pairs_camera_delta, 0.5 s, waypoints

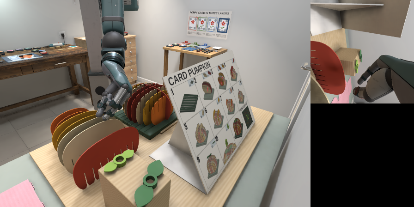R -127 25 429, -45 86 -25, 75 21 -63, 3, tips 15 34 124, 16 59 126, 7 44 74. Base. Camera 1246, 1 -88 -47

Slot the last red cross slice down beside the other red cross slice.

position x=+10 y=+28 z=+1 rotation rx=+1.8 ry=-0.6 rz=-0.1 grip=+1 thumb thumb_x=+0 thumb_y=-1 thumb_z=+1 index index_x=+0 index_y=+0 index_z=+0 middle middle_x=+0 middle_y=+0 middle_z=-1 | base forward=+0 left=+0 turn_left=+0.0
